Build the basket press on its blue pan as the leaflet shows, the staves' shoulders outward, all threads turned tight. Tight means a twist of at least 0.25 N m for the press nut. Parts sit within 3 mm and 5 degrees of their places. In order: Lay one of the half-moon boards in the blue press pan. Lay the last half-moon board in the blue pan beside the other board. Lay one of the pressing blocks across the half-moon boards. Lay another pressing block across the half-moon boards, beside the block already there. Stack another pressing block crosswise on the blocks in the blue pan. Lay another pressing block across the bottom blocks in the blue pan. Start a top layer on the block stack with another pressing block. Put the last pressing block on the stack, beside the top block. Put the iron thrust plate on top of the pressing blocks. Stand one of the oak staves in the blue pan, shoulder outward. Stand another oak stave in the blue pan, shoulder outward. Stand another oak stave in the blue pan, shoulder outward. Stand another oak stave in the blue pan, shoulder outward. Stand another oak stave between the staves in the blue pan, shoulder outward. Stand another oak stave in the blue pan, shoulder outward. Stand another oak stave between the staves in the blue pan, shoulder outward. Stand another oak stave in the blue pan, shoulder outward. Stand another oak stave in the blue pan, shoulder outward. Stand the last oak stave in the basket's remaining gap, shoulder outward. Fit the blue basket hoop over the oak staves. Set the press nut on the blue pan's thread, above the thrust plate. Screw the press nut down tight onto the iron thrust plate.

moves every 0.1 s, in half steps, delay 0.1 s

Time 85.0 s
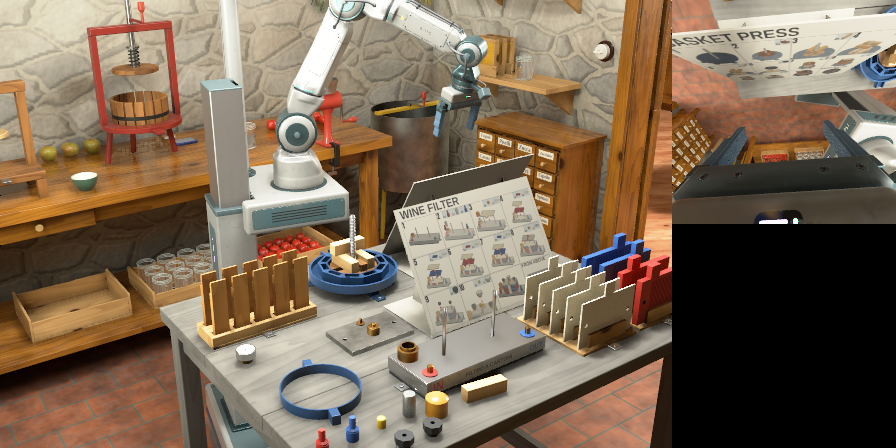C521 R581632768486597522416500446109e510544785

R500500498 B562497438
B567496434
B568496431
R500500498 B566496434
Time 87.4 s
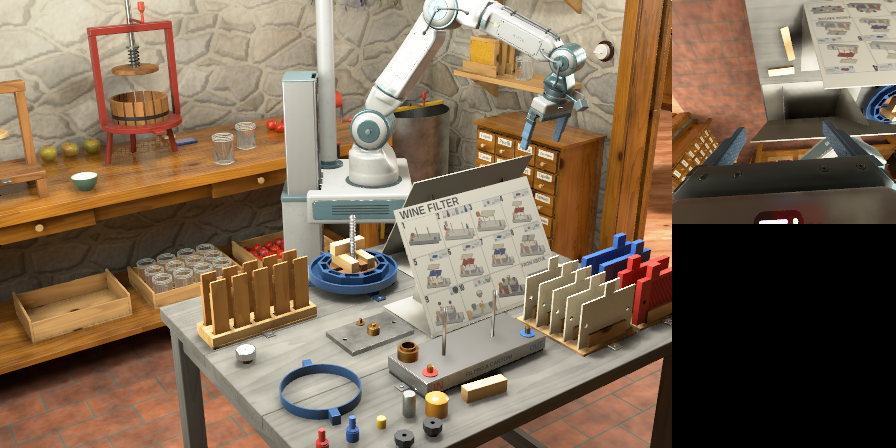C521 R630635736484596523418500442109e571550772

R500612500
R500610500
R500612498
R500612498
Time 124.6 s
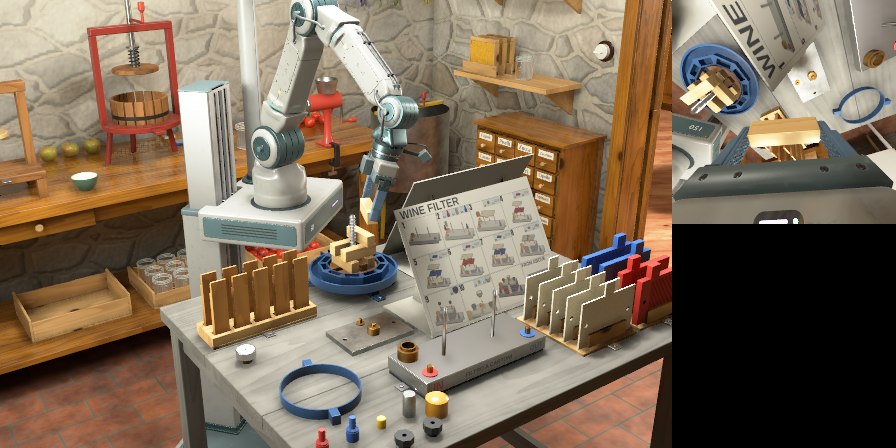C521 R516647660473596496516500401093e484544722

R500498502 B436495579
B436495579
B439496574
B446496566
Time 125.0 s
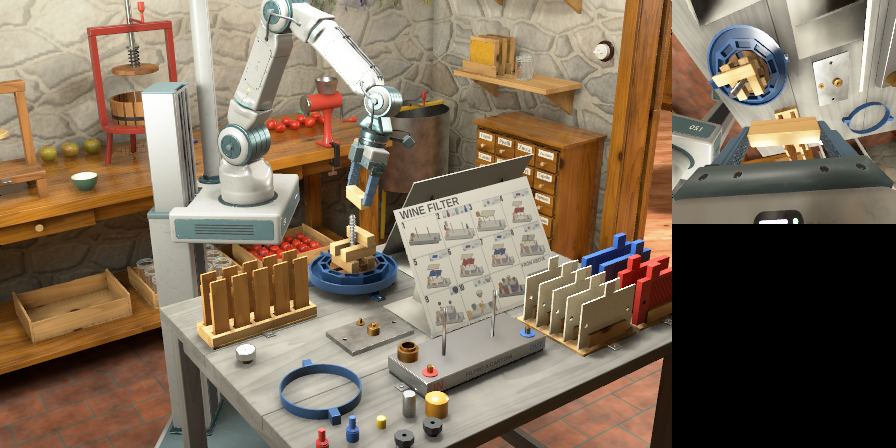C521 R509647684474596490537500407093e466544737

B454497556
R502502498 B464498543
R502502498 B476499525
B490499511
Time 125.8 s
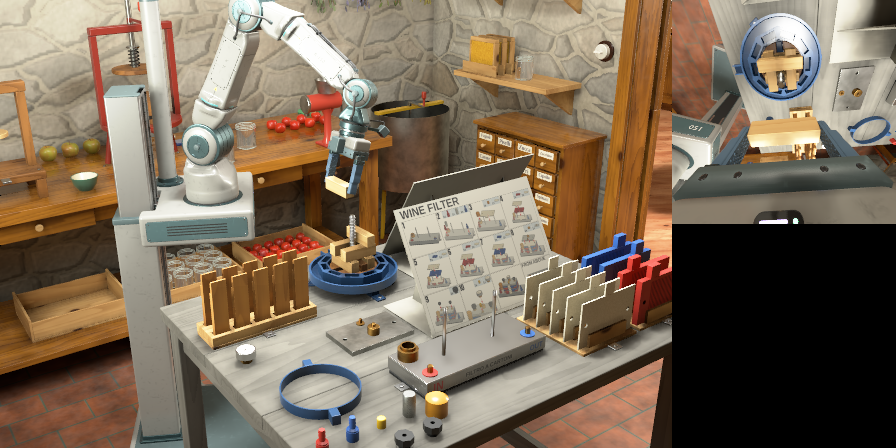C521 R500647701476596486554500416093e447544745

hold
hold
R506526502 B500500500
R510554507
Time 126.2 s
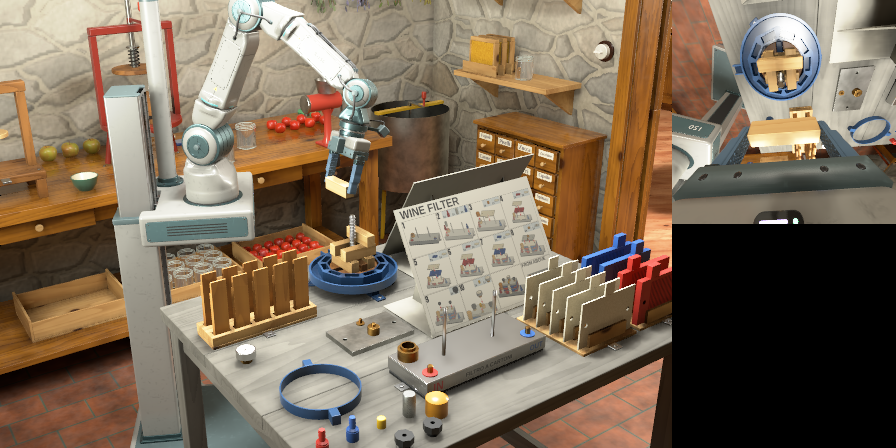C521 R500647701477596486554500416093e447544745

R512582507
R508594504
R502600502
R502598502
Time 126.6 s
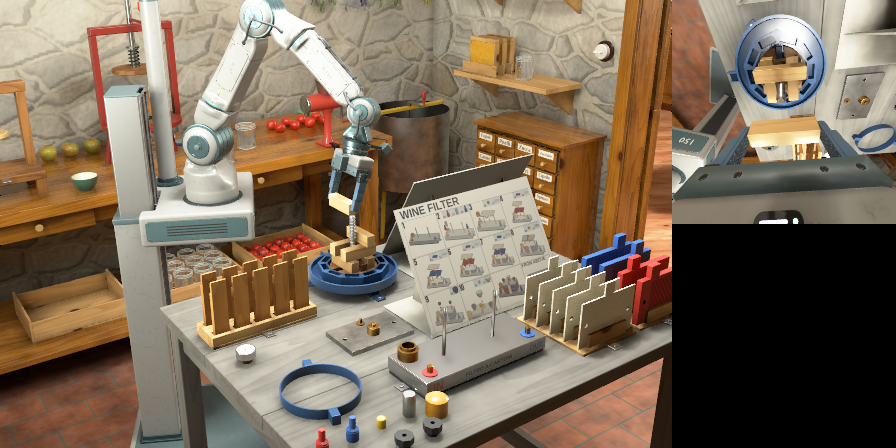C521 R501661702476596486553501416093e455549743

R502582502
R502562502
R500534500
hold
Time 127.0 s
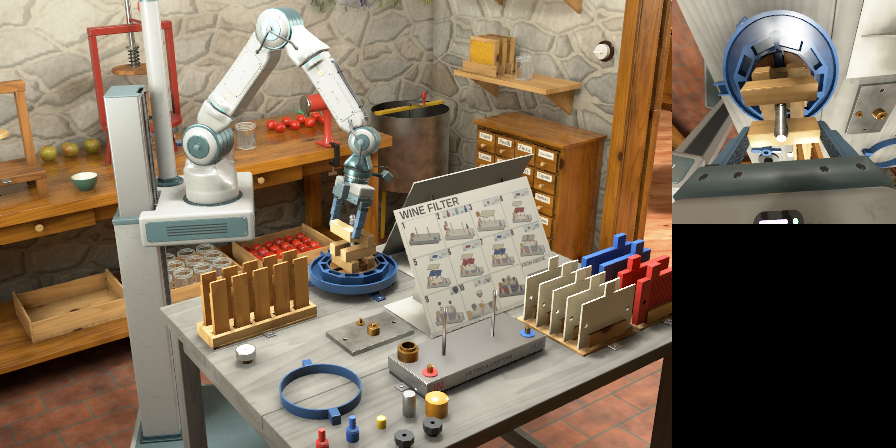C521 R502678702476596486553500415093e465555740

hold
hold
hold
R502508502498498500500
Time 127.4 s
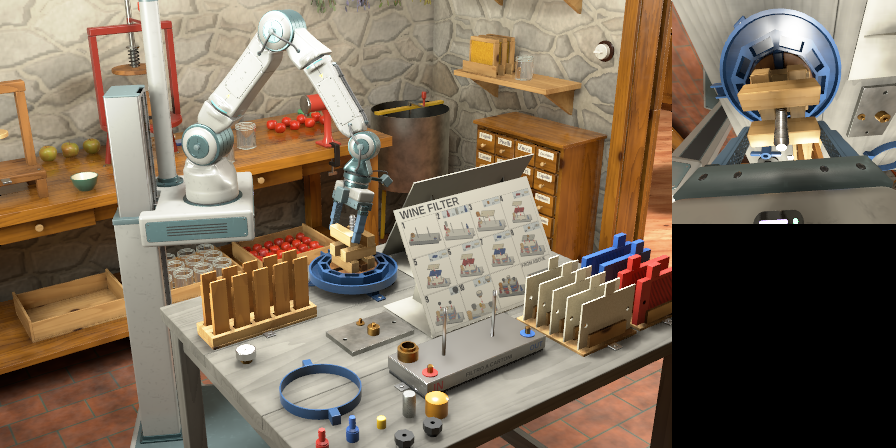C521 R502680702477596486553500415093e466556740

R504518504
R504520506
R502516502
R500508500
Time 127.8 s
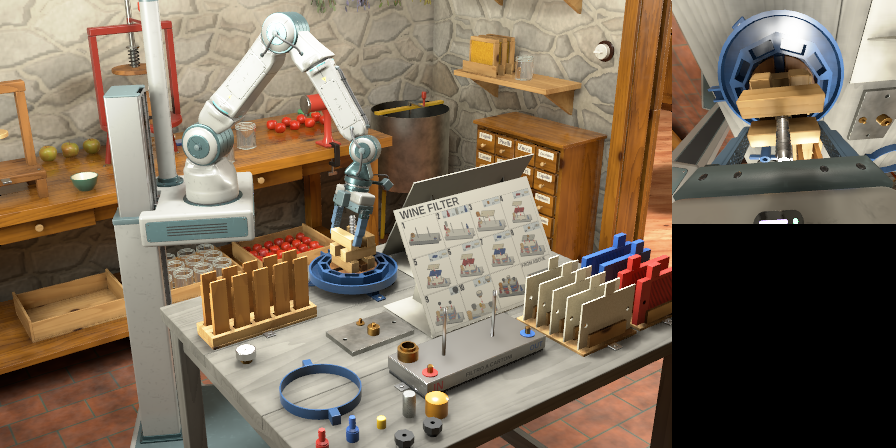C521 R502683703477596484554500416093e468557740

hold
R500502500
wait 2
R500502500500500498513
hold
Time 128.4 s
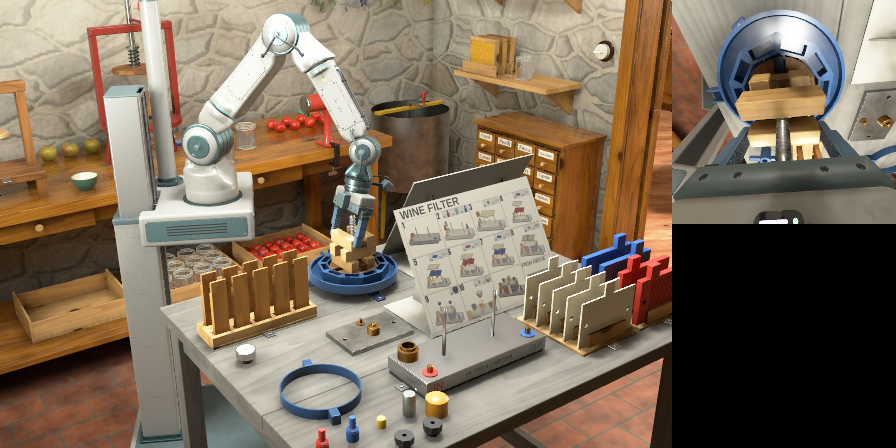C521 R502684703477596485554500416094e468558740

hold
hold
R500484500
R500460500
R482444495502496498500
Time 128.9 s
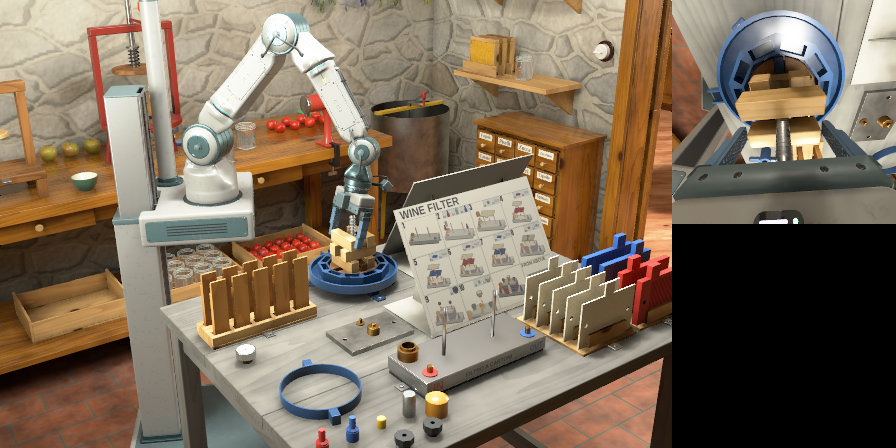C521 R502683703477596485554499416106e468557740

R451446485506488492500
R419460475509484488500
R400474470511484487500
R394486470511484487460
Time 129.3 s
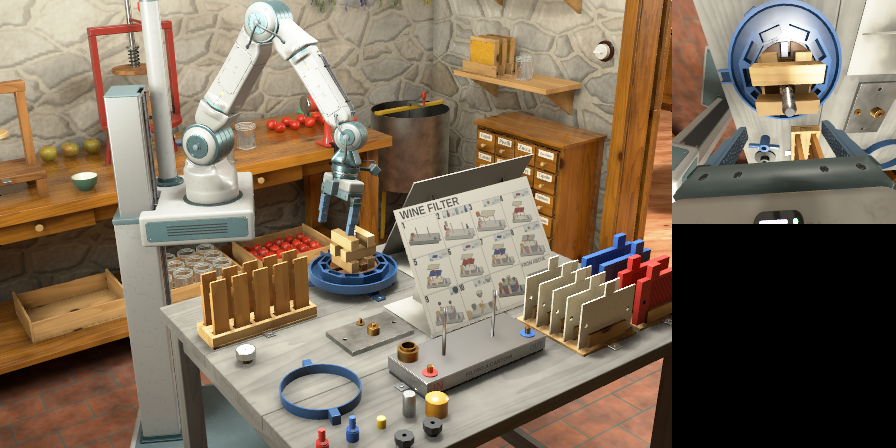C521 R494673700483598487560499420106e455549740

R394490468511484489460
R394492468511484489460
R394494468511484491500
R394500468511484491500
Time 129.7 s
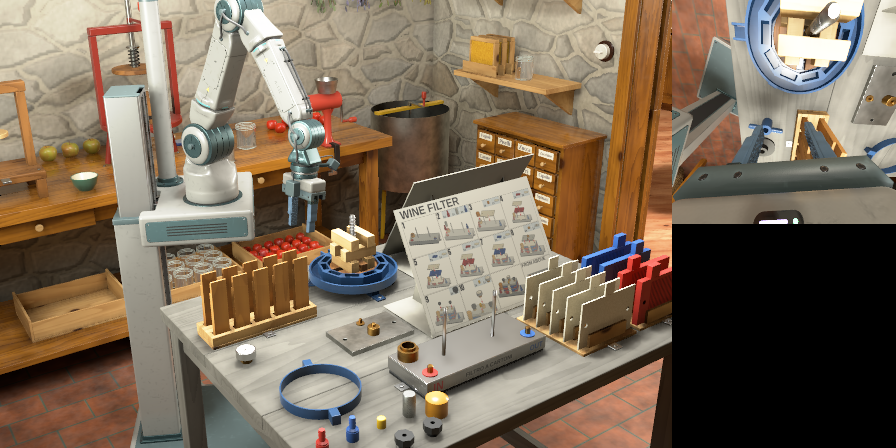C521 R473670693493599493568500427058e438543737

R394504470513484491500
R394512470513484489500
R394520470513482489500
R399536472515480489500
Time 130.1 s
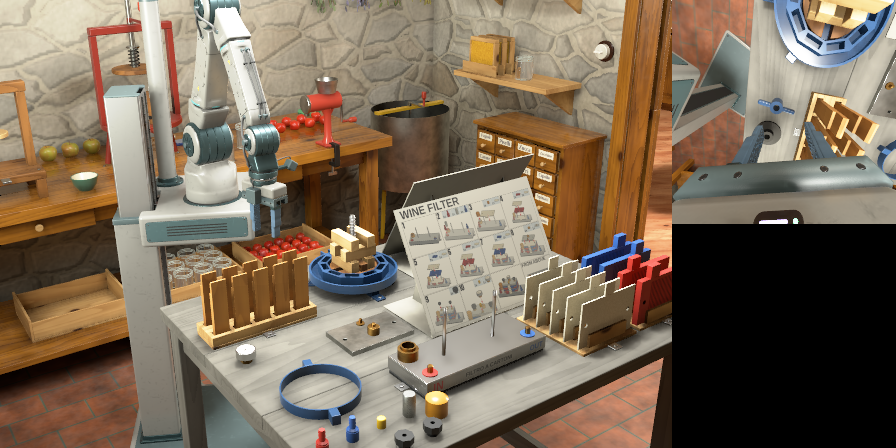C521 R451671687500600500576500434058e426541733

R407552474517478489500
R421570477517478489500
R437586482517480489500
R459590490515482491500e460564389
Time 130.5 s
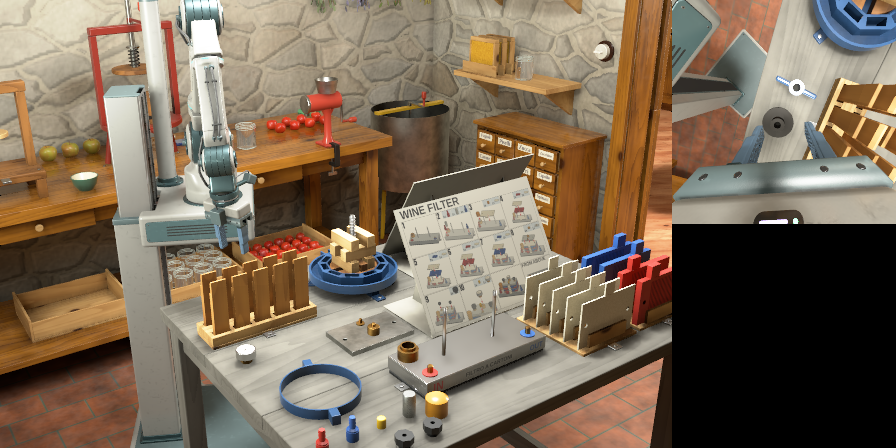C521 R433681682508599512584500446058e419546717

R478582497512486495500e459562407
R492556500506490496500e467544440
R498526500e484522473
Re494506494
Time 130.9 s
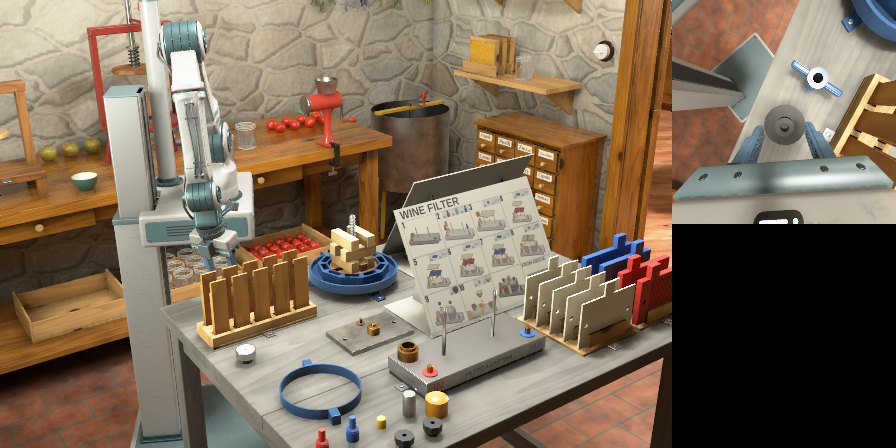C521 R427698680511597521589500455058e410558698

R502500502500500500500
hold
R500504500
R496522494
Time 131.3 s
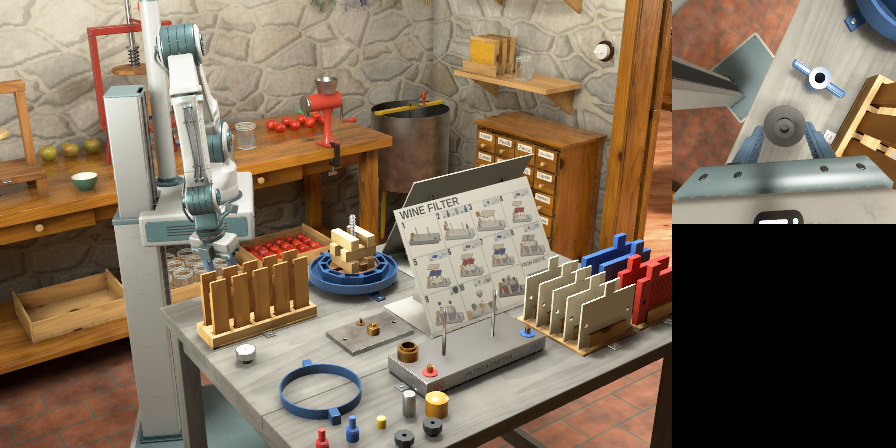C521 R427698680511597522589500455058e410558698

R493544490
R495556490e487546453
R498554494e488544457
R500542500e494534470
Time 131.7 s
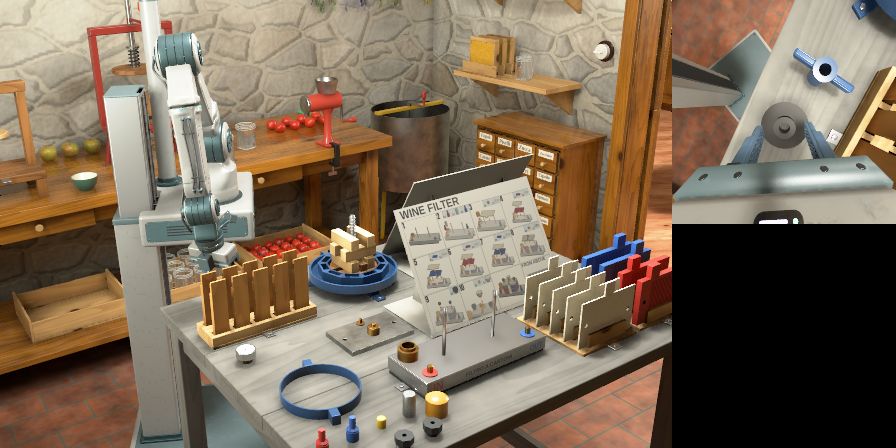C521 R426705679511597522589500455058e409564692

R500528500e499524480
R500514500e501512490
Re500504496
hold
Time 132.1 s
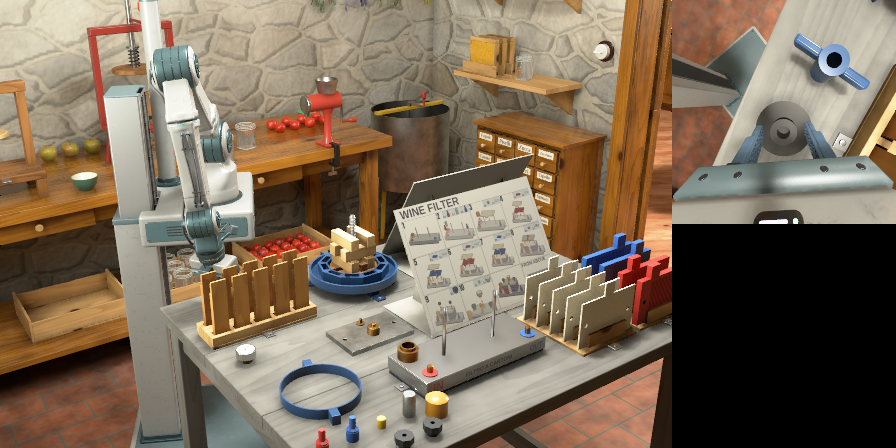C521 R426711679511597522589500455058e408569687

R500500500500500500460
R500500500500500500460
R500500500500500500463
hold
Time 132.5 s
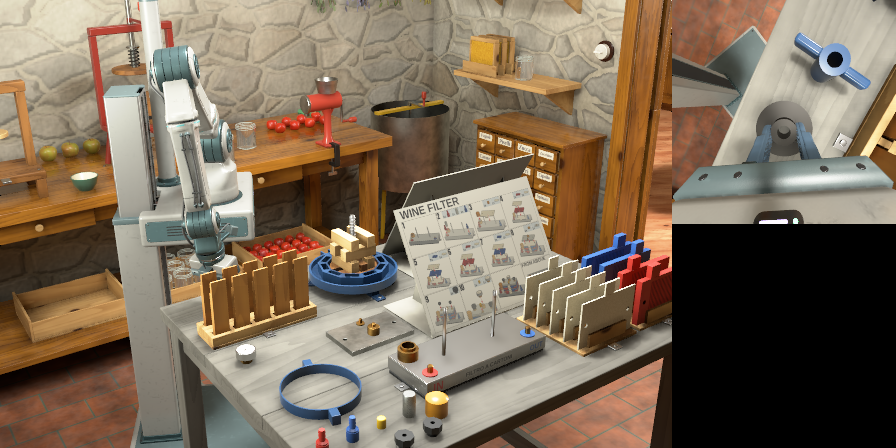C521 R426711679511597521589500455033e408569687

R502494502
R508470502
R518440507
R539416512
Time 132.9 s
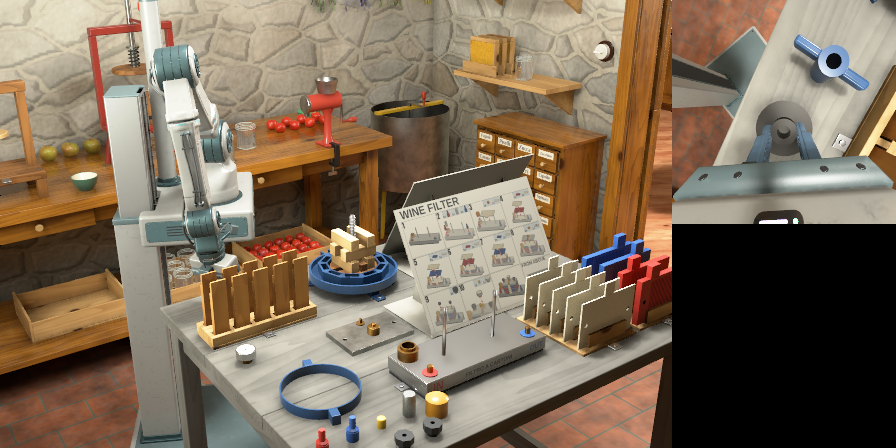C521 R426710679511597522589500455033e408568688

R561408522
R579414525
R586420529
R588428531
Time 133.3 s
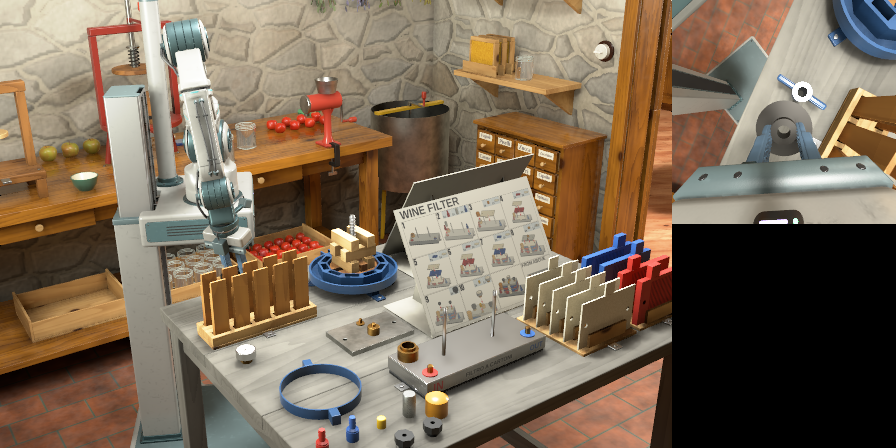C521 R437693682511597521589500455033e414555702

R592430529
R594434530
R596436530
R596438532
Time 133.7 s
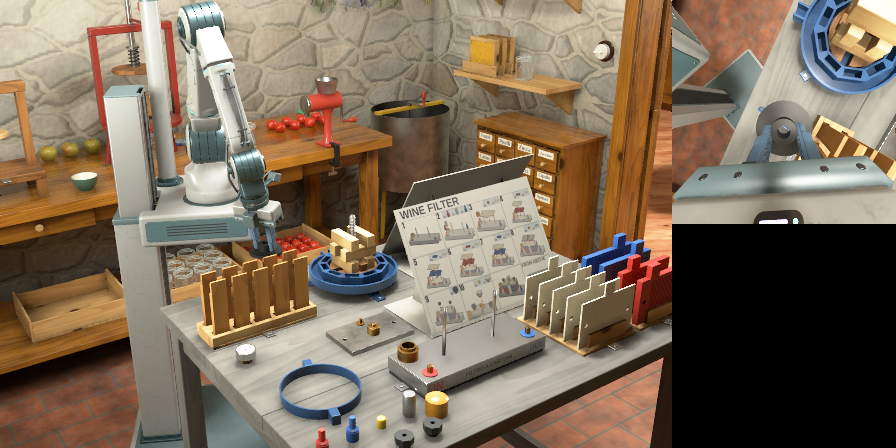C521 R456679689511597521589500455033e421547715

R596438532500500500500
R598440532
R600442532
R600446532
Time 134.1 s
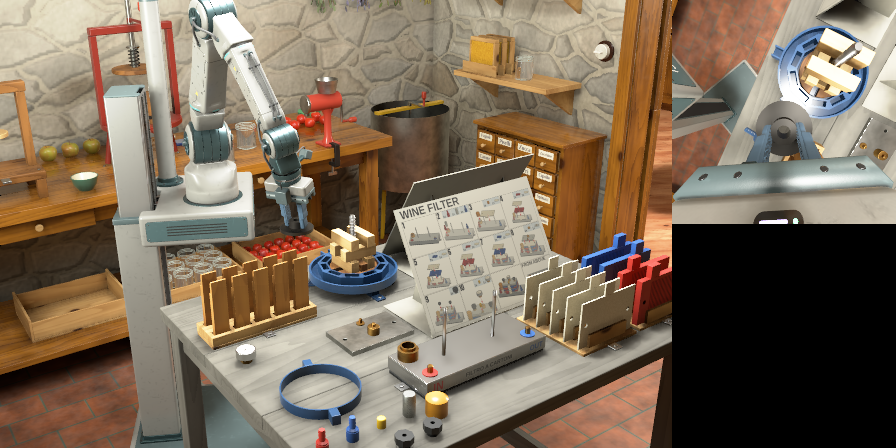C521 R475667695511597521589500455033e427544724

R602450532
R606460534
R604474534
R579506525
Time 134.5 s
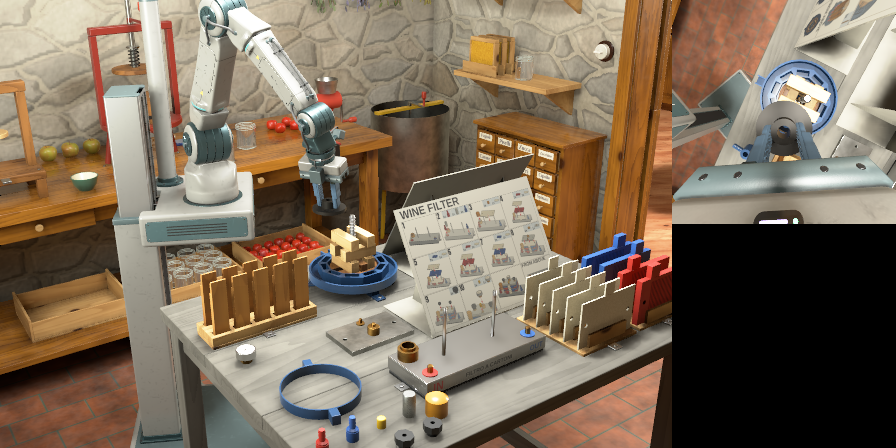C521 R496657702511597521589500455033e433544727

R547532515
R520530505
R506512500
hold
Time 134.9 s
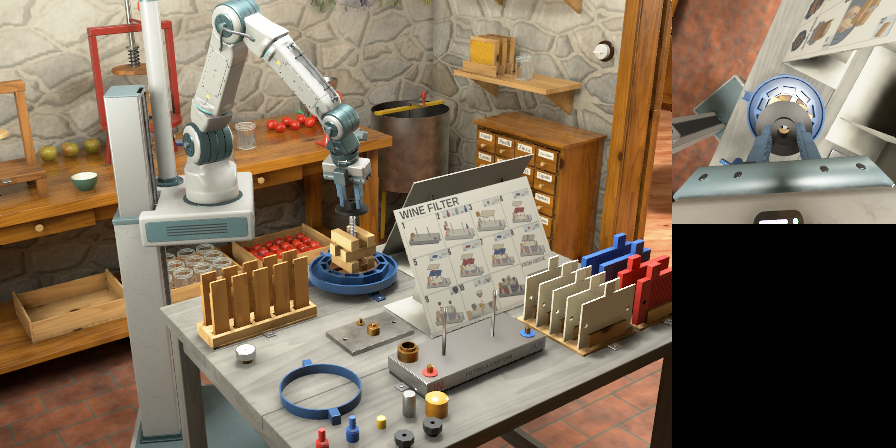C521 R507661706511597522589500455033e440548724

hold
hold
R498512500
R498528500
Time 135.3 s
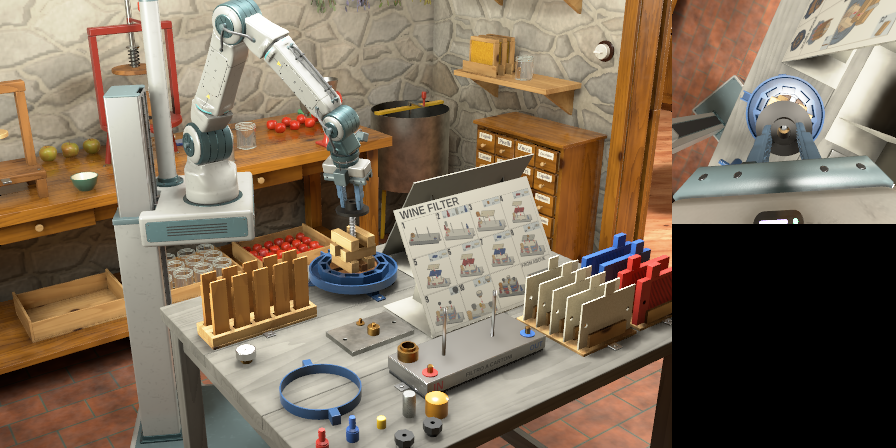C521 R508661706511597522589500455033e440548724

R498540500
R500542500502500498500
R498544502
R498542500
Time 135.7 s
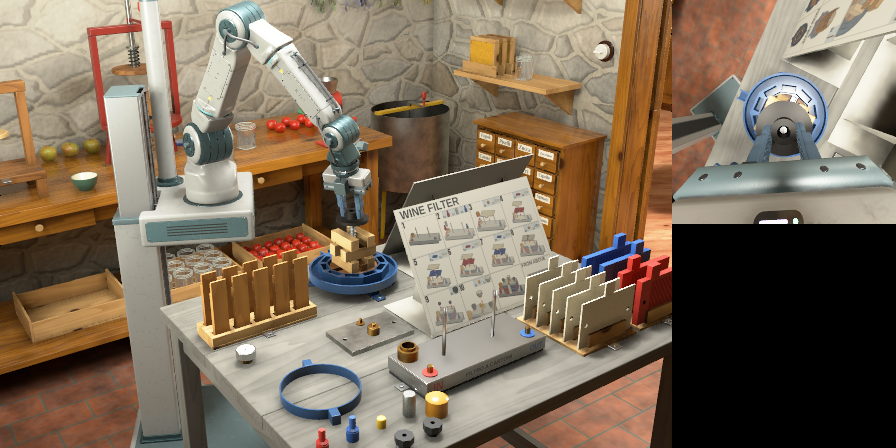C521 R507669706511597522589500455033e443550720

R500532500
R500518500
R500506500
hold
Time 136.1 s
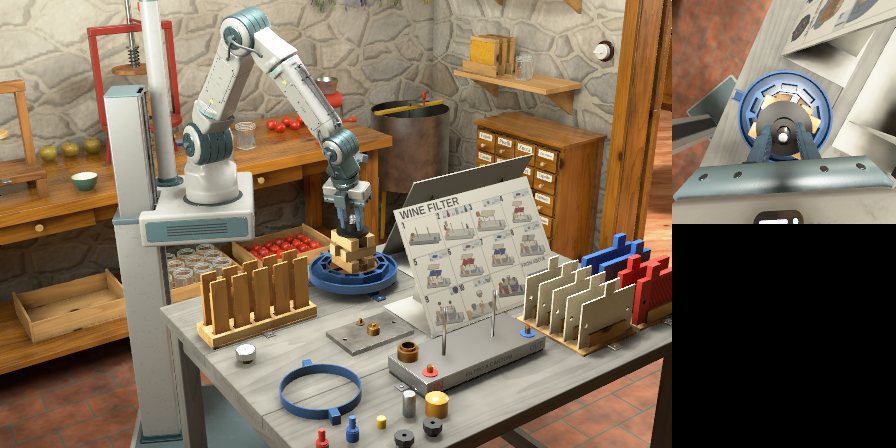C521 R507676706512597522589500455033e446553717

hold
R500502500500500500515
hold
hold
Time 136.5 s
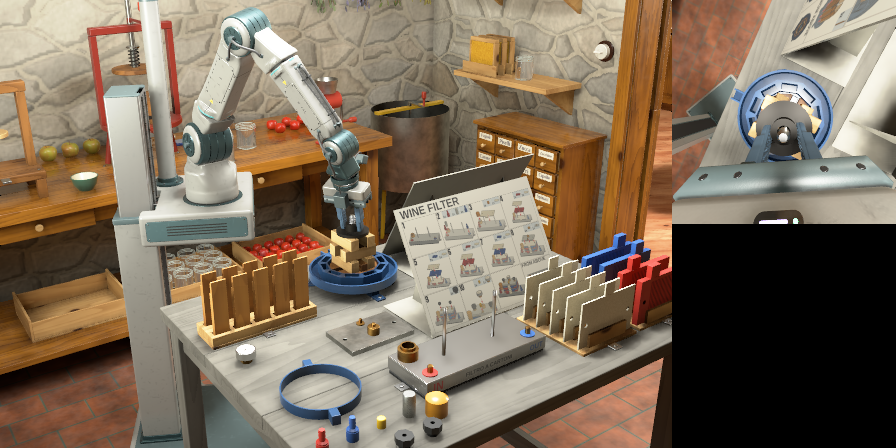C521 R507676706512597522589500455048e446553717

hold
R498486500
R498462500498502500500
R483450483496510504500
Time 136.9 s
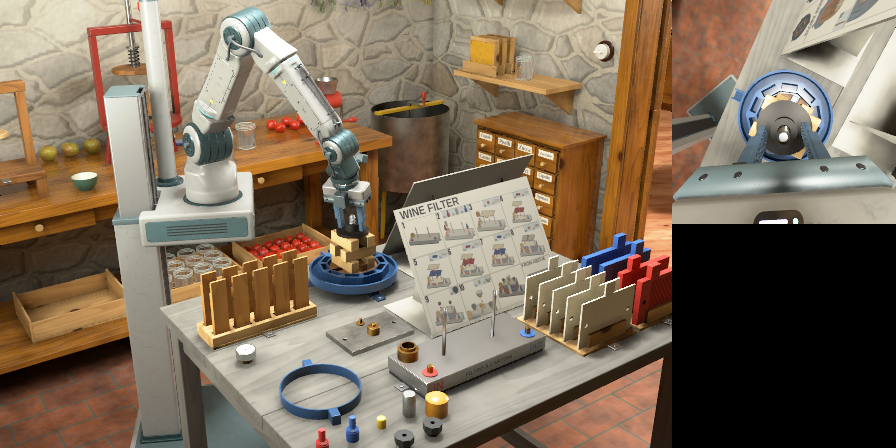C521 R507674706512597522589500455048e446553717

R456460459490524505500
R432478434487532509500
R418492423487536509500
R414500423487534511478
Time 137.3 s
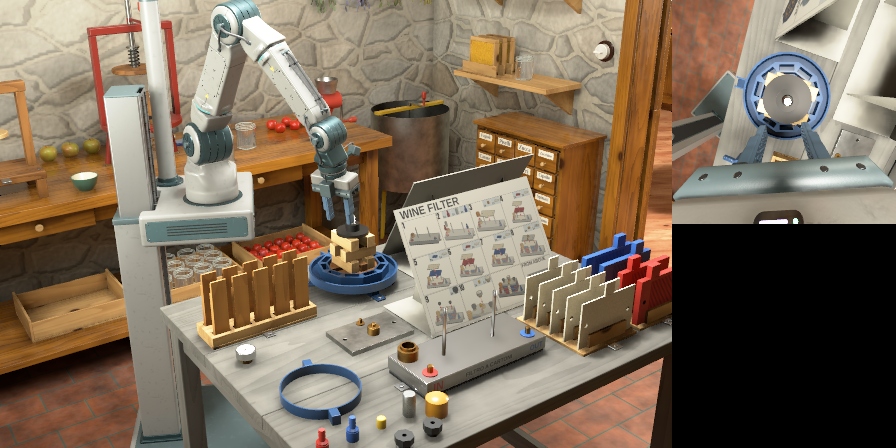C521 R498667697510599514581500441048e440548723

R414506423487534511500
R416508425489532511500
R416510423491530512500
R424510431491526512500
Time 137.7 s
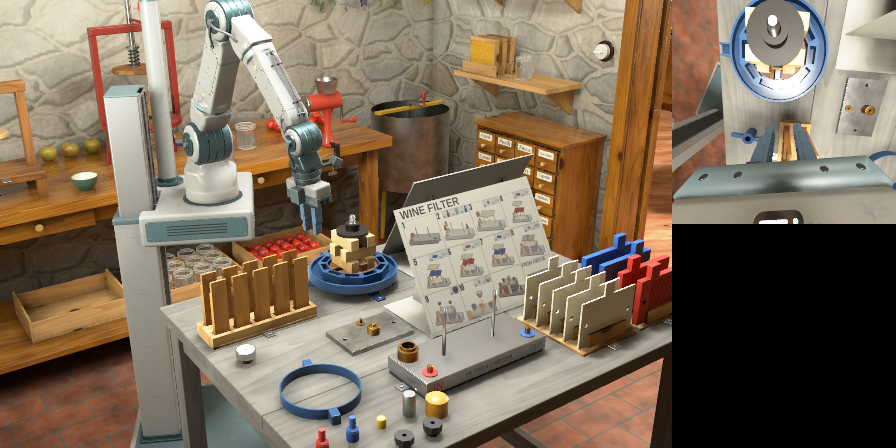C521 R479669679504600504563500422026e435546723

R439508446493522510500
R462504466496514506500
R481502483
R494502496498502502500
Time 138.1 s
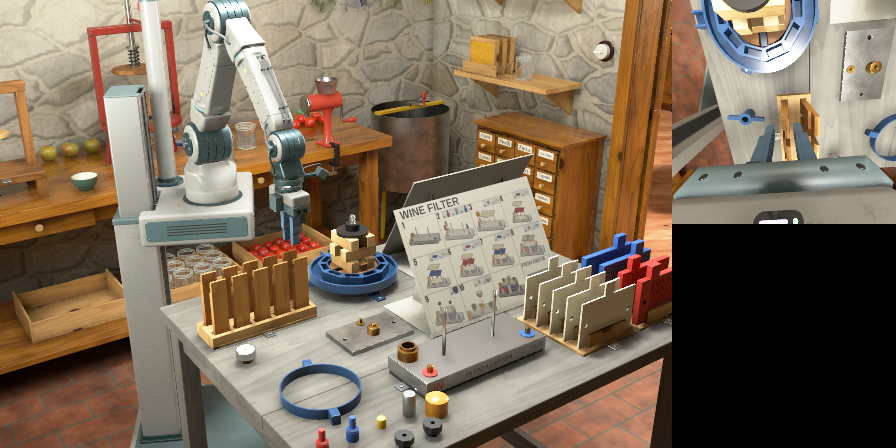C521 R470670671500600500555500416026e434547721

hold
R502500502
R500502498
R498516494
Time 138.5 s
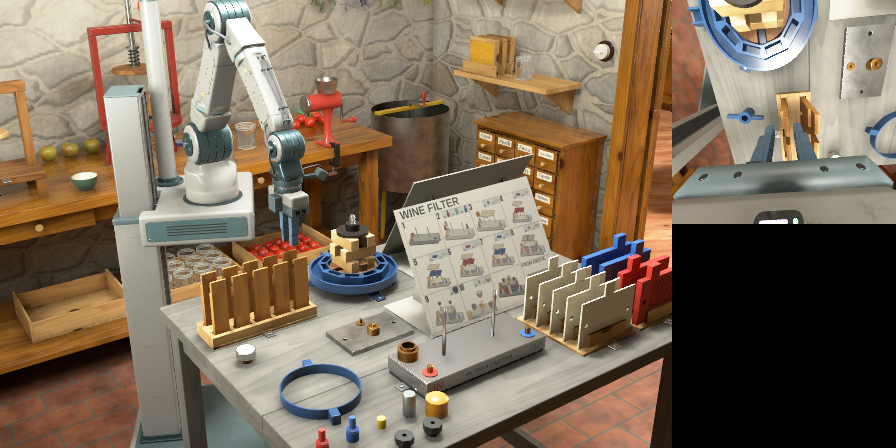C521 R470670671500600500554500416026e435547721

R496534492500502500500
R496546492
R498546496
R500536500
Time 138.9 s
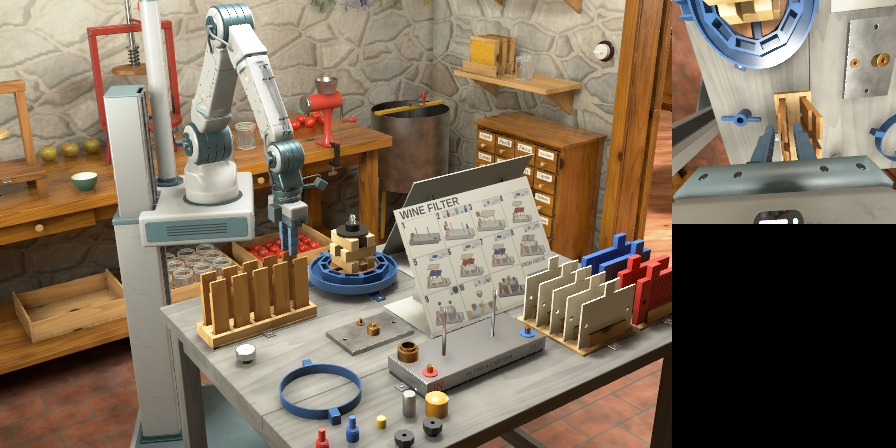C521 R469677670500600500553500415026e437550717

R500524500500500500474
R500512500
hold
hold
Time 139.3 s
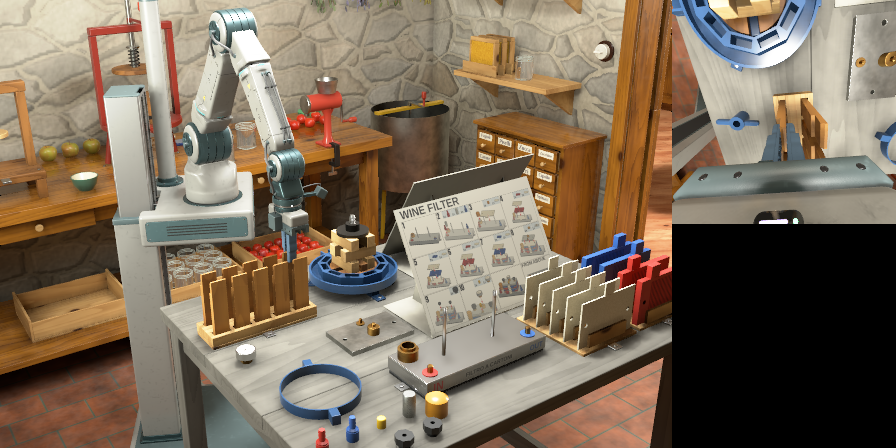C521 R469681670500600500553500415007e439552714

R500498500
R500478500
R500452500
R500432502
R500428502500496500500
